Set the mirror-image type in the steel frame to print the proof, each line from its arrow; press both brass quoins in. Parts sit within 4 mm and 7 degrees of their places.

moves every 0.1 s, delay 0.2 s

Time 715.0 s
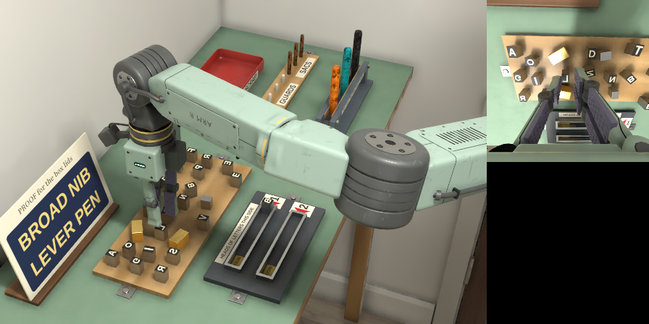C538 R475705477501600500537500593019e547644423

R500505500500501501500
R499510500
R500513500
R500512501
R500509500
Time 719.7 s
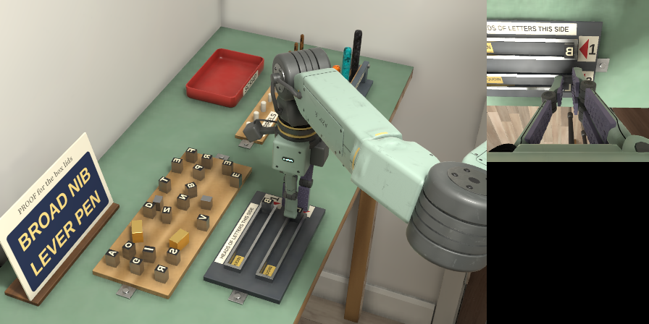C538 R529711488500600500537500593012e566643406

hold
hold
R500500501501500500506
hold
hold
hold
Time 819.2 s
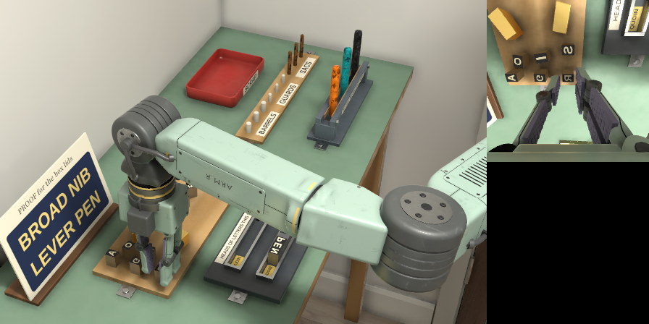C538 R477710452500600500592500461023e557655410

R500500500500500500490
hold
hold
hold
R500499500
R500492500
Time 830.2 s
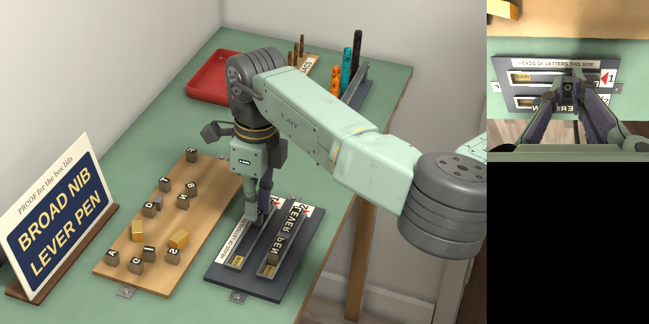C538 R513708483500600500536500593012e563641408

R500506500
R500504500
hold
R500500500
hold
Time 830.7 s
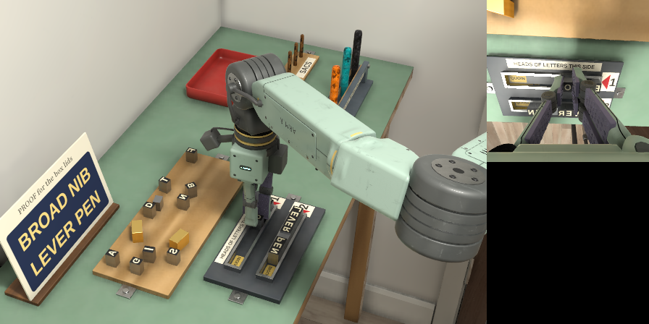C538 R513711483500600500535500594012e563642408

R500500500500500500506
hold
hold
hold
hold
R500496500
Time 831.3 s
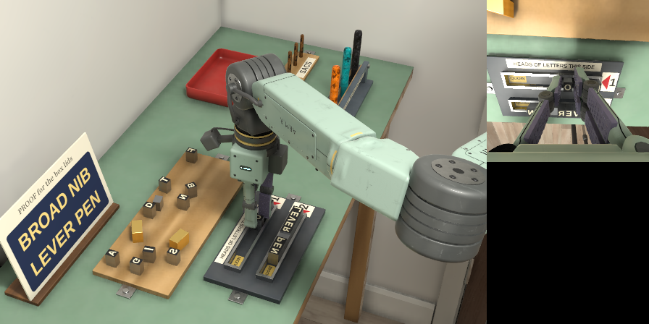C538 R513711483500600500535500594018e563642408

R500489500500500500505
R495484498500505500500
R486484494500512500500
R471488488500524500500
R456495482500536500500
R447499478500544500500
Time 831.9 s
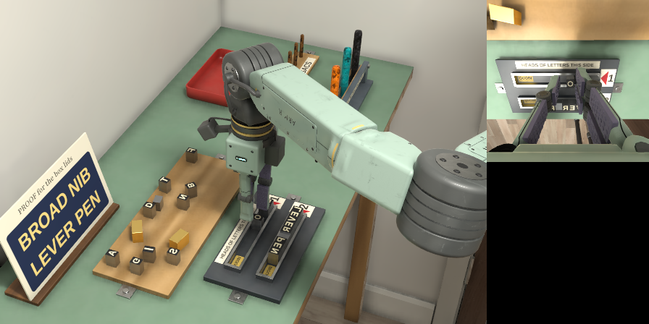C538 R510705482500600500542500591023e563640409

R445501477500546500500
R444500477500548501500
R445500478500547501500
R443500477499547502500
R444501478499546501500
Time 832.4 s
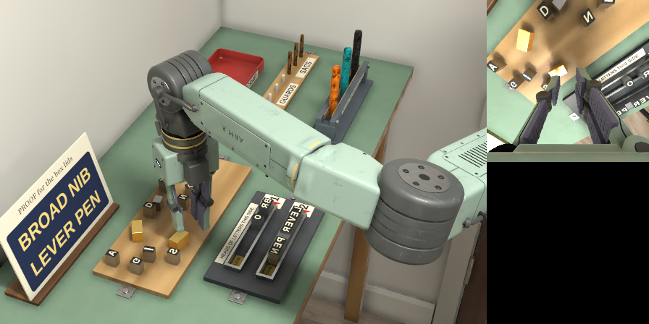C538 R482704470501600501595499531023e552649416

R452502481500541501500
R466505486500530501500
R481505491499517502500
R491503496
hold
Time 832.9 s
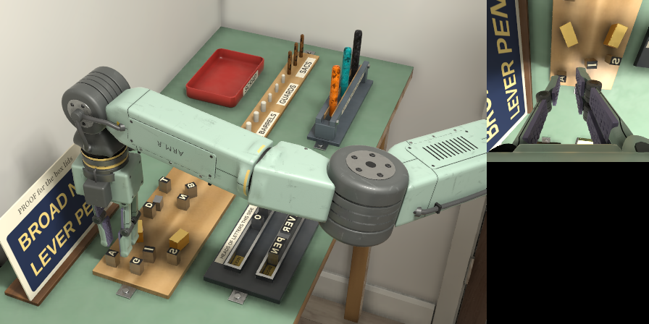C538 R460705461501600501595499468023e542653426

hold
R500500500
R500504500500500500500
R500509501
R500512501
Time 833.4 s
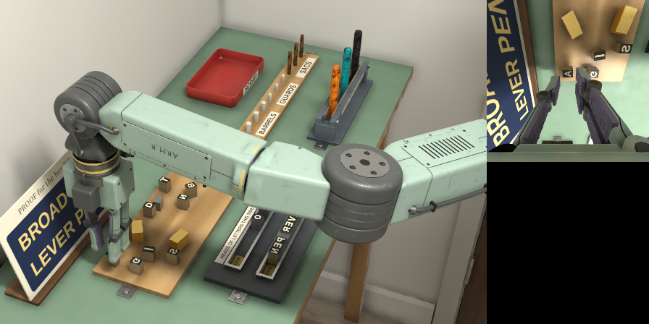C538 R458706460500600500593500462023e542653427

R500512500
R500509500
hold
R500501500
R500500500500500500490
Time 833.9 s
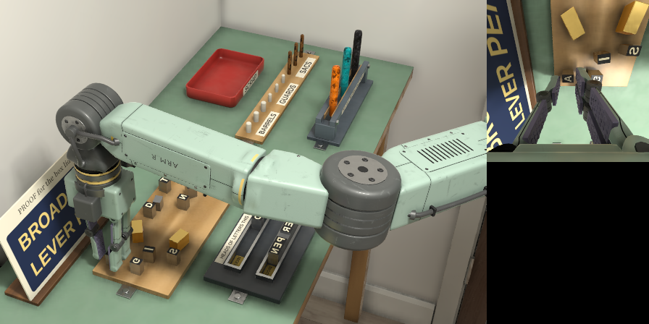C538 R458711460500600500593500462023e542655427

hold
hold
hold
hold
hold
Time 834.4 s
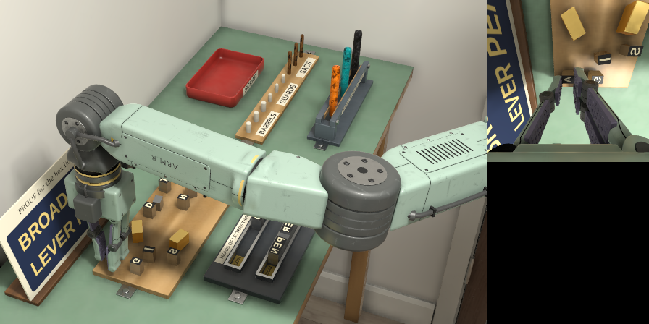C538 R458711461500600500593500462016e542656427

R500499500
R500492500
R500485500
R500482500
R502483500
R509487502
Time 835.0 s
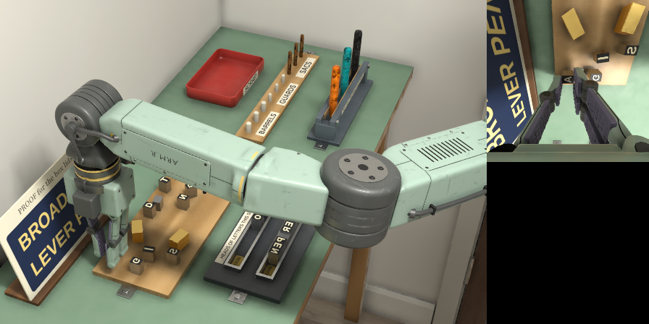C538 R458707461500600500593500462016e542653427

R519492505500500501500
R535496510501500502500
R548498513
R555499515502501501500
R556500516502501501500
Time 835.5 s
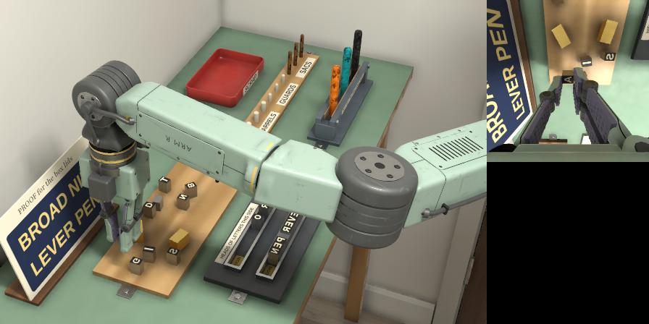C538 R465702463498600500593502462016e547651421

R556501515501500501500
R557500516501500502500e528501477
R556500516502500501500e526503480
R554501515502500501500e524502483
R541503511
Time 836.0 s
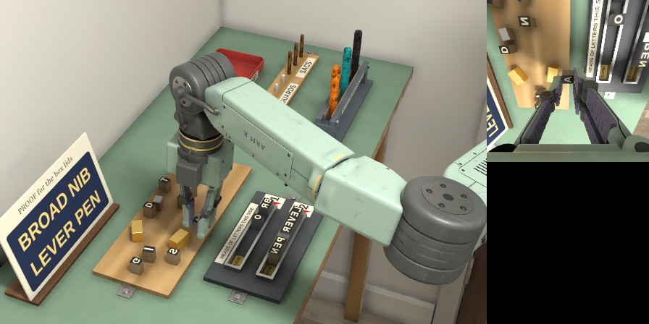C538 R494702471494600502592507461016e562650407

R529506509501500500500
R514511506
R505514503
R500510501
hold
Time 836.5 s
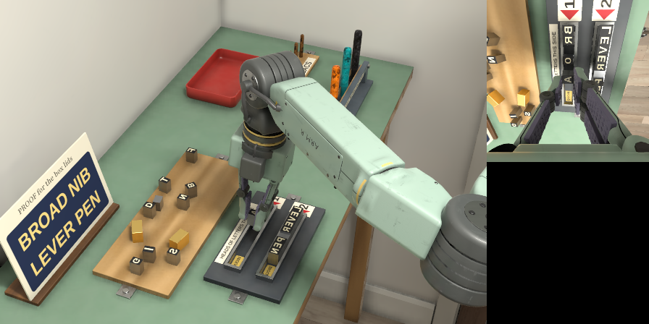C538 R513705476492600503592509462016e570651401

hold
hold
R500502501
R500504502
R500506502
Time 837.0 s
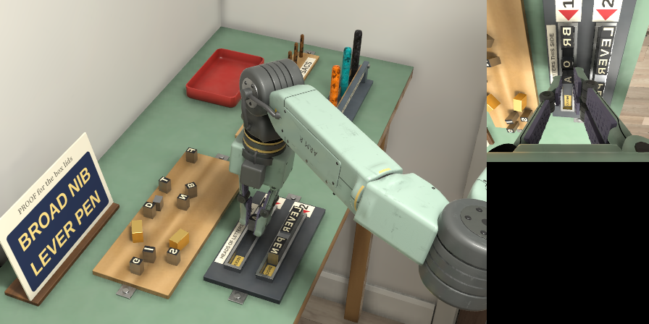C538 R513707477492600504592509462016e570652401

R500506502
R500505501
R500504501
R501503503
R502501505
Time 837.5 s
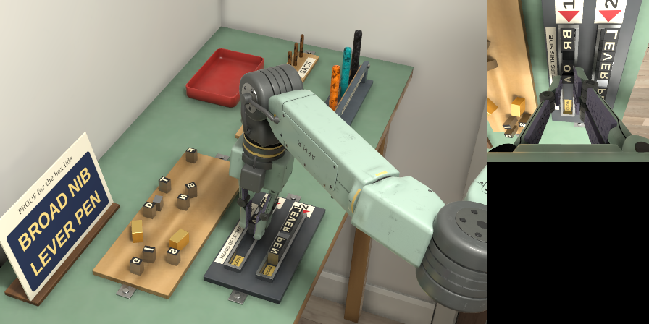C538 R513710477492600503592509462016e569653401

R502500506
R502500505
R502500506
R502500506
R502500506
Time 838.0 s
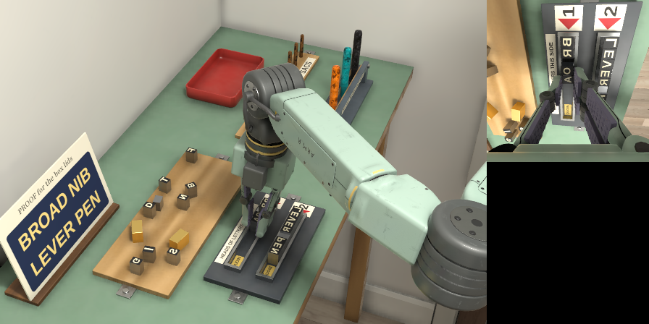C538 R514711480492600503592509462016e568653402

R502500505
hold
hold
R500500501
hold
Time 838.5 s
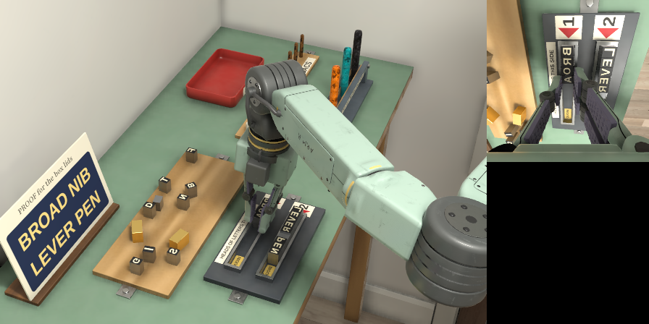C538 R514711482492600503592509462016e567653403

R500500501500500500510
R500500501500500500507
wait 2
R500499499
R500494500
R500487500500499500500
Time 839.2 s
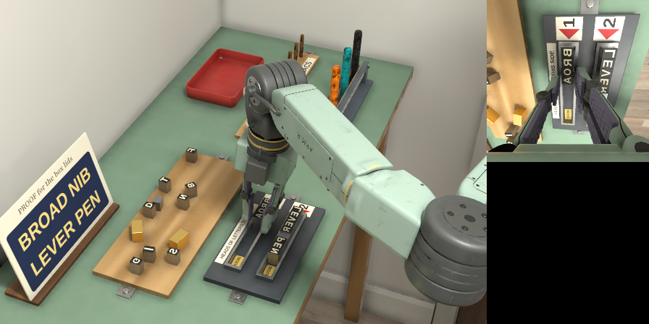C538 R514711482492600503592508462023e566653403

R497484501500493500500
R492484501500484500500
R485490503500470499500
R479496504500458499500
R476500504500452499500
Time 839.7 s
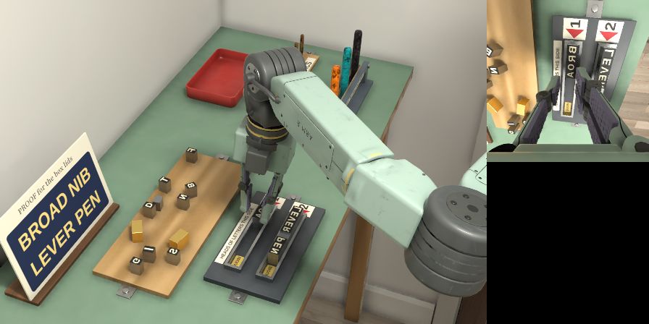C538 R513705482492600502596509472023e566649404

R476500504500451499500
R476500505501450499500
R476500505501450499500
R476500504501450499500
R476500504501451500500
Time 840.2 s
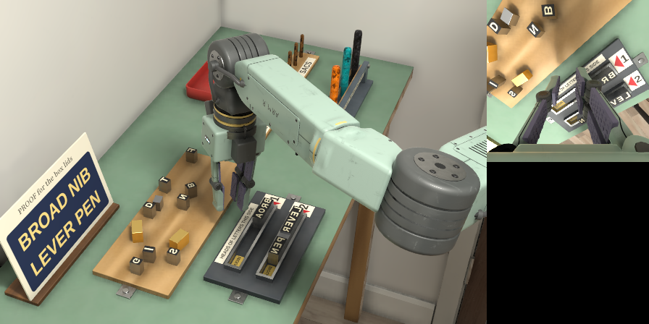C538 R501704485495600497586506550023e557642413

R476500505501450500500e487496516
R476500505501450500500e487498516
R476500505501450500500
R476500505501450501500
R476499505501451501500
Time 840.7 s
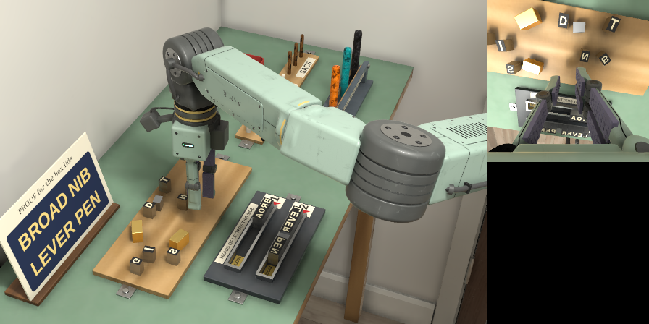C538 R489704487500600497515503599023e550639422

R476500505502449501500
R476500505501450502500
R476500505501451502500
R480502504501460501500
R487505503501472501500
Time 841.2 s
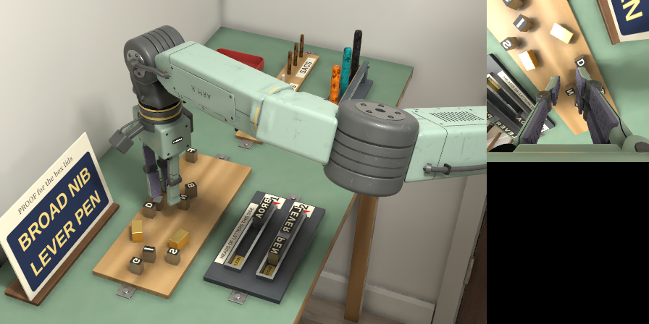C538 R477704489501600499433501574023e544637430

R494505501500486501500
hold
R499500500500499500500
R500500500
R500501500
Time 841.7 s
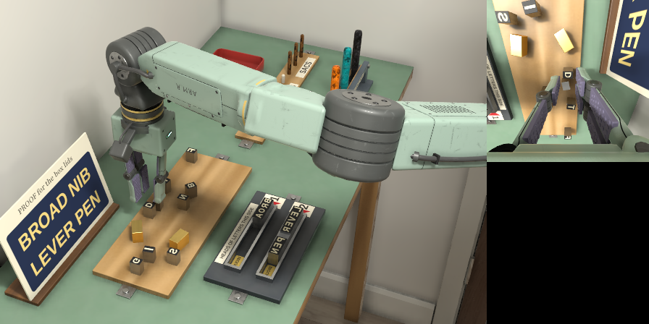C538 R470705491500600500408500539023e541637435

R501505500
R500509500
R500512500500499500500
R500513500
R501509500
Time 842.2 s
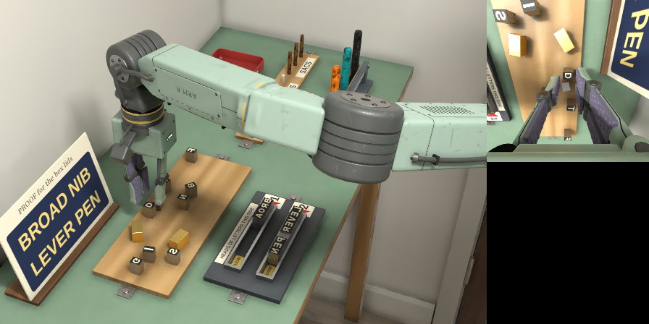C538 R470707491500600500408500538023e541638434

R500504500500500500490
hold
hold
hold
R500499500
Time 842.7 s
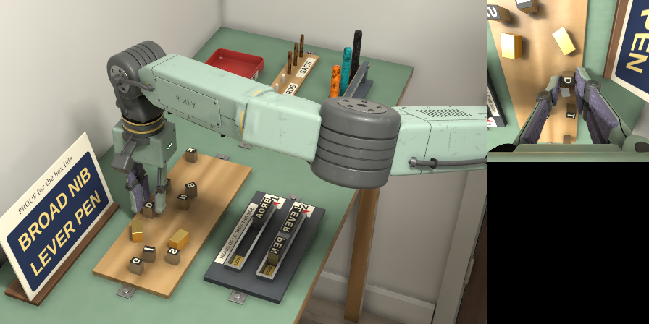C538 R470711491500600500407500537020e541639434

R500494500
R500486500500500500496
R500482500
R501482499500501500500
R504487498500507500500
